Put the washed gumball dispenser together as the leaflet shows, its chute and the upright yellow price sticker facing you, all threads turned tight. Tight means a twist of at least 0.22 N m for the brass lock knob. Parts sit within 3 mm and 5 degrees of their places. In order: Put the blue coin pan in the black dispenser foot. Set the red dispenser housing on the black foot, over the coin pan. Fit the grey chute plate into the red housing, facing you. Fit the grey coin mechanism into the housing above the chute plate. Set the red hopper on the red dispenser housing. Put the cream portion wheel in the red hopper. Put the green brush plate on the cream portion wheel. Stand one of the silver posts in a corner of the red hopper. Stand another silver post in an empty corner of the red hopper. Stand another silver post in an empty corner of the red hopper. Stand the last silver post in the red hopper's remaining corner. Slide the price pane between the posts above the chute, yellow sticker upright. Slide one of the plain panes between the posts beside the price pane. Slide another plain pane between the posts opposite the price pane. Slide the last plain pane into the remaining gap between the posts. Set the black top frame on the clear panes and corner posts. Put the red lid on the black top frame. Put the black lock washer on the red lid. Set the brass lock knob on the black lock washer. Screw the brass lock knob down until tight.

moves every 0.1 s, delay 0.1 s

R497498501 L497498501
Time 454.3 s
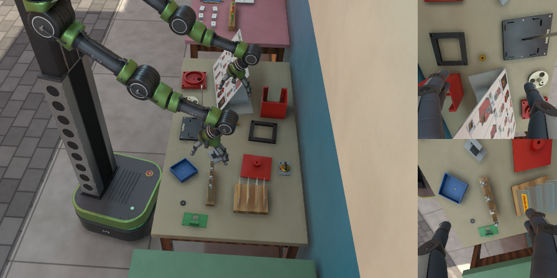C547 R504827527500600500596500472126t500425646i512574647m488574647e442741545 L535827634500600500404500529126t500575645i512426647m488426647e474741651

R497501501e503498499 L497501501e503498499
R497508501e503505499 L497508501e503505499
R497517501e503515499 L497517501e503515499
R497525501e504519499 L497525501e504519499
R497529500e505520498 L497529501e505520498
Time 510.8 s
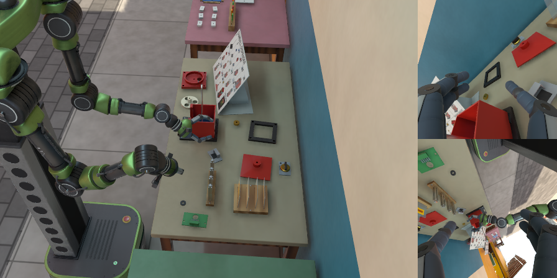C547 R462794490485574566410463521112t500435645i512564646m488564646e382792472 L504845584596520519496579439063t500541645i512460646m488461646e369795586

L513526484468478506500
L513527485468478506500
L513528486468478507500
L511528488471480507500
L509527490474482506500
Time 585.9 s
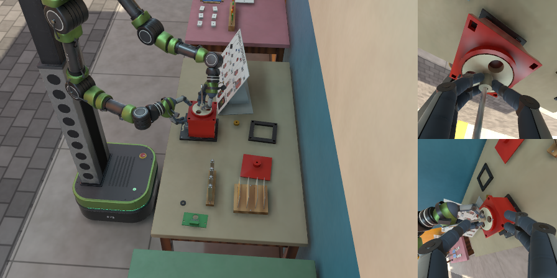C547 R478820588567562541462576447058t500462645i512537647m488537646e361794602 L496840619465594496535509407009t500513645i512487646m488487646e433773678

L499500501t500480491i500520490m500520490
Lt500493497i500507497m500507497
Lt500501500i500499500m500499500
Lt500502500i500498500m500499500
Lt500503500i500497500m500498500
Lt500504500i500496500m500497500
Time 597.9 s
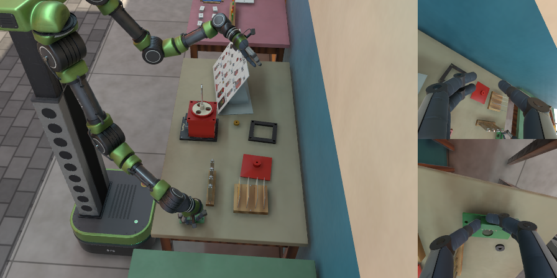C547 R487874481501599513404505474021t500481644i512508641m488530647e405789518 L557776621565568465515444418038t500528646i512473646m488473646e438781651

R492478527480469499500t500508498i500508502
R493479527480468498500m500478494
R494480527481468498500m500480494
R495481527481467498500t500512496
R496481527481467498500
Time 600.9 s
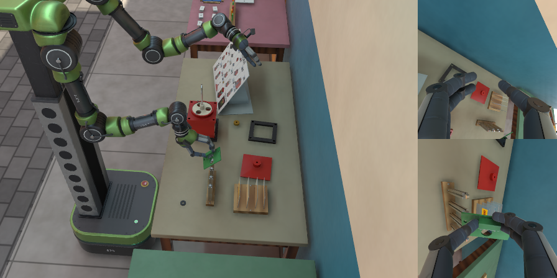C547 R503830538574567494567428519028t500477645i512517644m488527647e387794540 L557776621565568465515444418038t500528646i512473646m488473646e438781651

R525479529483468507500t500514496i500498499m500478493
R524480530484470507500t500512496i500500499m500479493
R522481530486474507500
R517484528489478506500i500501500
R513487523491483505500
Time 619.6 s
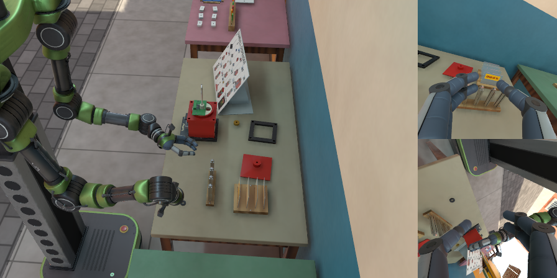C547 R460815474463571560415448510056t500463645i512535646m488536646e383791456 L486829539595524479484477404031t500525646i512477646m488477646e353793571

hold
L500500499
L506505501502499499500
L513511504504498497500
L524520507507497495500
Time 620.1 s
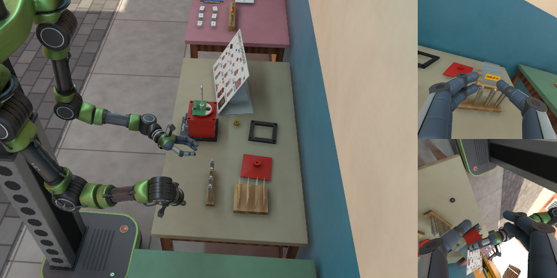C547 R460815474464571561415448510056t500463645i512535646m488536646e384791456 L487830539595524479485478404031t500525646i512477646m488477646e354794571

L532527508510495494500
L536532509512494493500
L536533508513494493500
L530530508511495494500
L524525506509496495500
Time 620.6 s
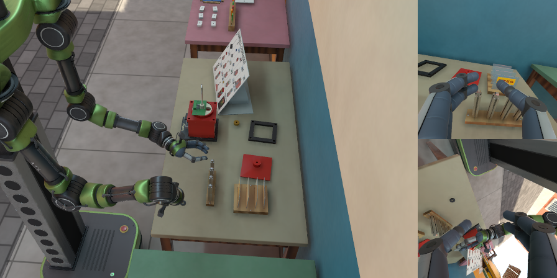C547 R460815474464571560415448510056t500463645i512535646m488536646e384791456 L500841542598517488490492401031t500525646i512477646m488477646e368795571

L516518505506497497500
L510512503504498498500
L505507502
L502504501
hold
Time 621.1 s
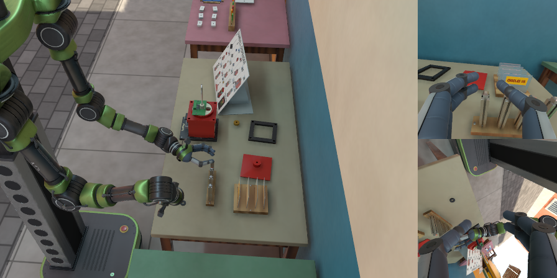C547 R460815474464571560415448510056t500463645i512535646m488536646e383791456 L506847544599514493493500400031t500525646i512477646m488477646e378794570

hold
hold
L499499500
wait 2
L499502500
L499506500501500499500
L498510500
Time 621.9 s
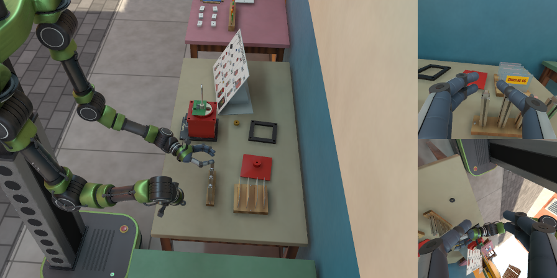C547 R460815474463571560415448510056t500463645i512535646m488536646e384791456 L506848544599514493493500400031t500525646i512477646m488477646e379794570

L498514500
L498521500
L499526500
L499524500
L499518500
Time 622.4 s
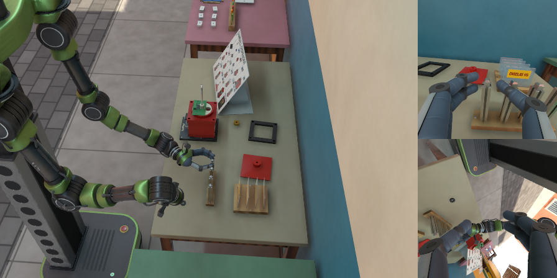C547 R460815474464571560415448510056t500463645i512535646m488536646e384791456 L506855544599513493493501400031t500525646i512477646m488477646e384793570

L499512500
L499507500
L499503500
hold
hold
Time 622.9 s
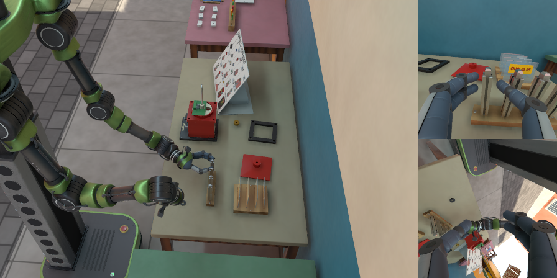C547 R460815474464571560415448510056t500463645i512535646m488536646e383791456 L506860544599513493493501400031t500525646i512477646m488477646e389792569

hold
Lt500495500i500504500m500503500
Lm500504500
Lt500494500i500505500m500504500
Lt500494500i500505500m500504500
Lt500494500i500505500m500504500
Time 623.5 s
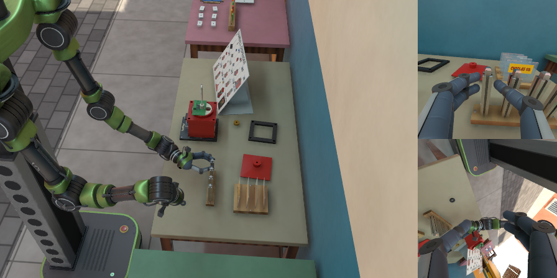C547 R460815474463571560415448510056t500463645i512535646m488536646e383791456 L506860544599514493493501400021t500519646i512481646m488480646e389792569

Lt500494500i500505500m500504500
Lt500494500i500505500m500504500
Lt500499500i500500499m500504501
Lt500493497i500505498m500503499
Lt500481490i500515494m500513494
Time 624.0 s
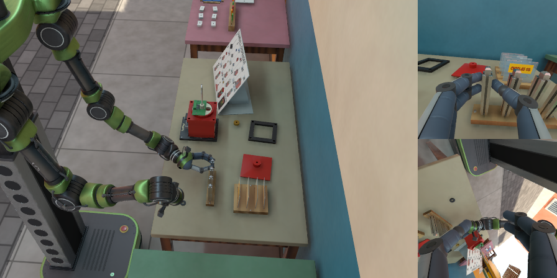C547 R460815474463571560415448510056t500463645i512535646m488536646e384791456 L506860544599514493493501400013t500514646i512484647m488484647e389792569

Lt500471482i500523489m500522489
Lt500469481i500526488m500525488
Lt500471482i500527487m500525488
hold
Lt500472483
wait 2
L499495501
L498489501
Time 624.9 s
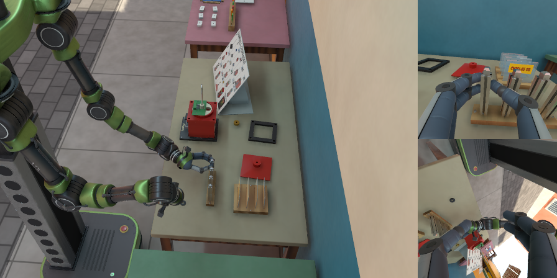C547 R460815474463571560415448510056t500463645i512535646m488536646e383791456 L506860544599513493493501400009t500511644i512485646m488485646e389792569

L495480505
L489471511
L478465523
L469461535500499500500
L463461545
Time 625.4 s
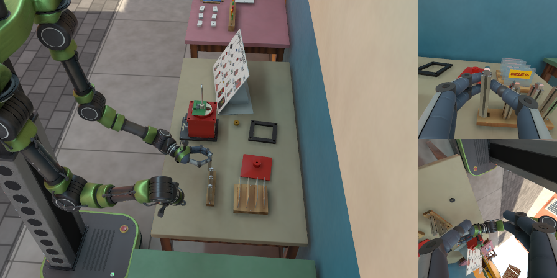C547 R460815474463571560415448510056t500463645i512535646m488536646e383791456 L502851548599514493493501400009t500511644i512485646m488485646e379794570

L462463552
L464465556500499499500t500472484m500526487
L466467559
L469467560500498499500
L471467561
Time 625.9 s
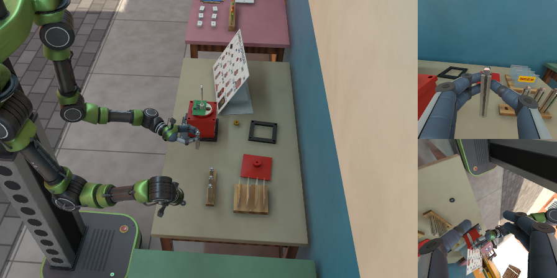C547 R460815474463571560415448510056t500463645i512535646m488536646e384791456 L488837569599514494494501400009t500511644i512485646m488485646e359794568

L474467562
L476466563
L479468565500498500500
L482470567
L487474569
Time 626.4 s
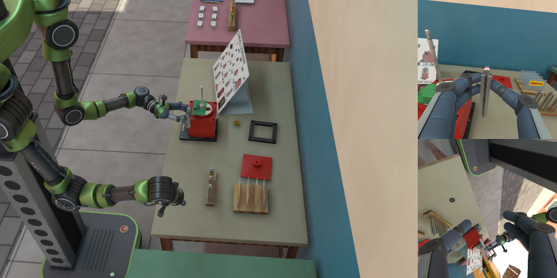C547 R460815474464571560415448510056t500463645i512535646m488536646e384791456 L478824593599514495495501400009t500511644i512485646m488485646e357794563

L492477571
L499482573501499499500
L504486573
L509493568
L511499559500499499500
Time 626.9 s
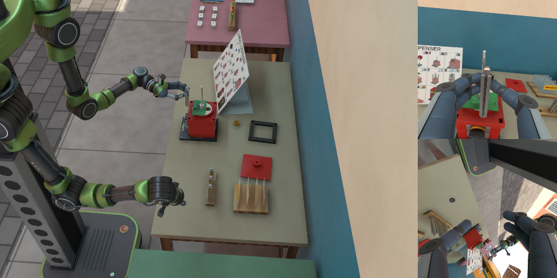C547 R460815474464571560415448510056t500463645i512535646m488536646e384791456 L477817621599514496496501400009t500511644i512485646m488485646e369795571

L510508544
L507514529500499500500t500473485m500526486
L504516516
L502513507
L500508503
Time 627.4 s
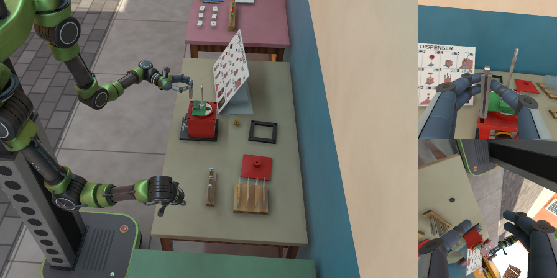C547 R460815474463571560415448510056t500463645i512535646m488536646e384791456 L480821636599513497497501400009t500511644i512485646m488485646e378793585

L499505500
hold
L499500499500499500500
hold
hold
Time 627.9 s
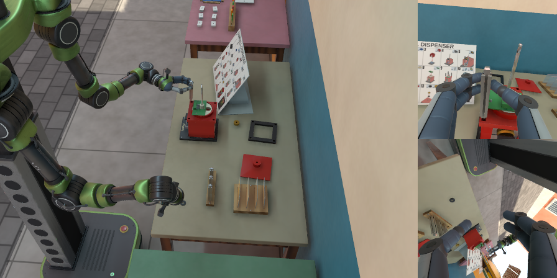C547 R460815474463571560415448510056t500463645i512535646m488536646e384791456 L480823636599514498498501400009t500511644i512485646m488485646e378793586

hold
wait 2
L499499499500500499500
L498499499501500497500
L498501498501500496500
L498503499
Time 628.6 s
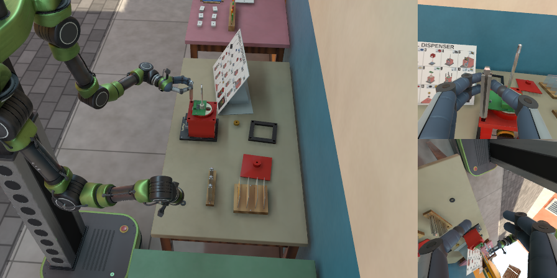C547 R460815474463571560415448510056t500463645i512535646m488536646e384791456 L480823636599512498498502400009t500511644i512485646m488485646e378793586

L499505499500500498500
L499506499
L499507499
L499507499
L499507500
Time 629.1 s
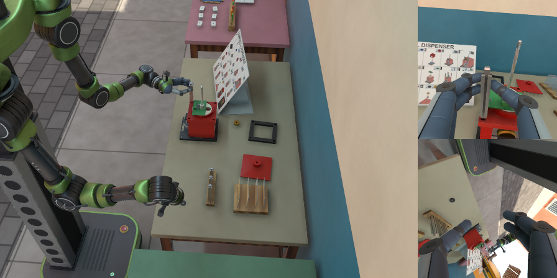C547 R460815474463571560415448510056t500463645i512535646m488536646e384791456 L480825636600510498498502400009t500511644i512485646m488485646e379793586

L499507500
L499507500
L499506499
L499505499
L499503499
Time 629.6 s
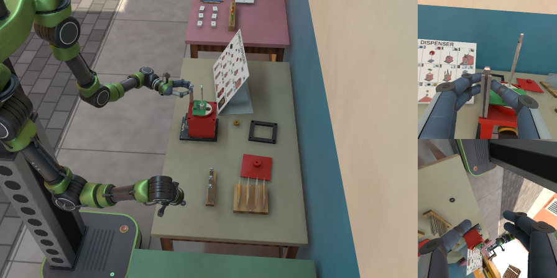C547 R460815474463571560415448510056t500463645i512535646m488536646e384791456 L480829636600510498498502400009t500511644i512485646m488485646e379792587

hold
hold
Lt500474486m500527486
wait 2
Lt500486494i500514494m500514494
Lt500499500i500500501m500500501
Lt500501500i500499500m500499500
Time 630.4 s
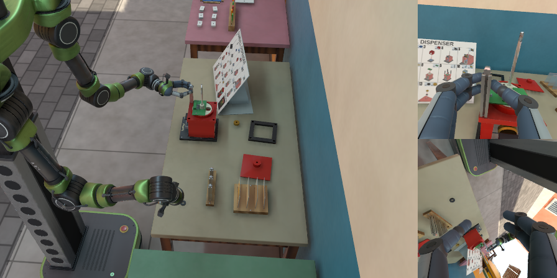C547 R460815474463571560415448510056t500463645i512535646m488536646e384791456 L480829636600510498498502400009t500512645i512485646m488485646e380792588

Lt500502500i500497500m500497500
Lt500503499i500497499m500497499
Lt500509500i500493500m500492500
Lt500510500m500493500
Li500496500m500496500
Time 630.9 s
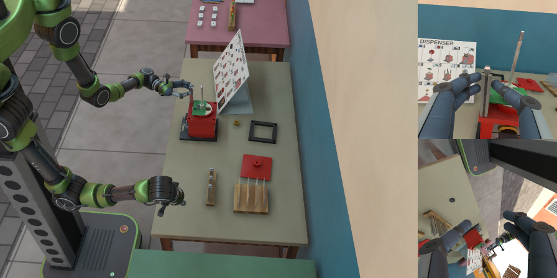C547 R460815474463571560415448510056t500463645i512535646m488536646e384791456 L480829636599510498498502400019t500517645i512480646m488480646e380792588

hold
hold
L497499500
L493498500
L488496500
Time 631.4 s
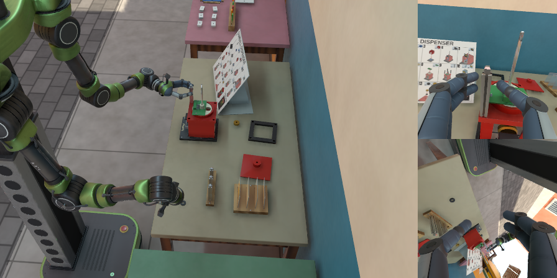C547 R460815474463571560415448510056t500463645i512535646m488536646e384791456 L480829636600510498498502400031t500525645i512477647m488476646e380792588

L484495499
L479494493500501499500
L475494481500501497500
L479495464500501496500
L489497447499501494500
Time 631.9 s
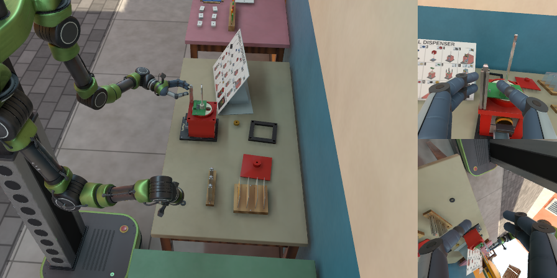C547 R460815474463571560415448510056t500463645i512535646m488536646e384791456 L474828634600509498498502400031t500525645i512477647m488476646e376793584

L503498437499501494500
L514499432499501493500
L523500432498501494500
L527501433
L529503433498501497500
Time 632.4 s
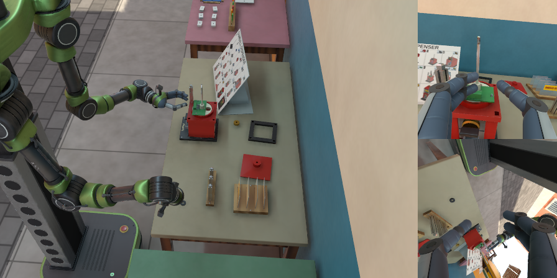C547 R460815474463571560415448510056t500463645i512535646m488536646e384791456 L476827611600502497497501400031t500525645i512477647m488476646e368795570

L529504433498501498500
L527506432498501499500
L525508431498501500500
L523511431498501501500
L522513431499501502500
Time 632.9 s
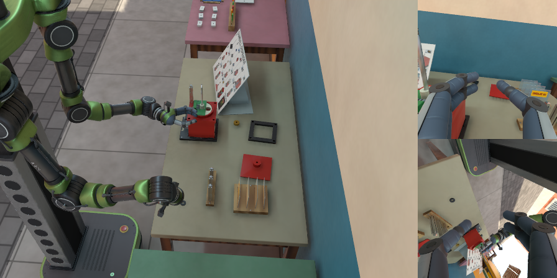C547 R460815474463571560415448510056t500463645i512535646m488536646e384791456 L487829585600499496496498400031t500525645i512477647m488476646e362794568

L520515431499502504500
L518518431500502505500
L516520431500502505500
L515523431501502506500
L516523435502502506500
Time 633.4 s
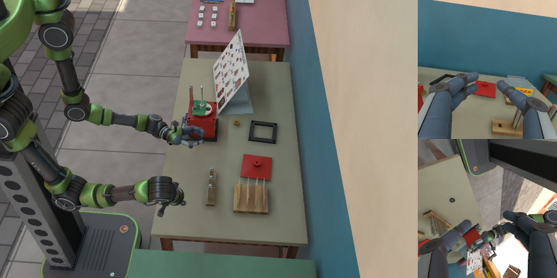C547 R460815474463571560415448510056t500463645i512535646m488536646e384791456 L495835558600503495495497400031t500525645i512477647m488476646e364795570

L517523442503502506500
L517520452503502506500
L515518463502502505500
L512514474501502504500
L509511484501502503500
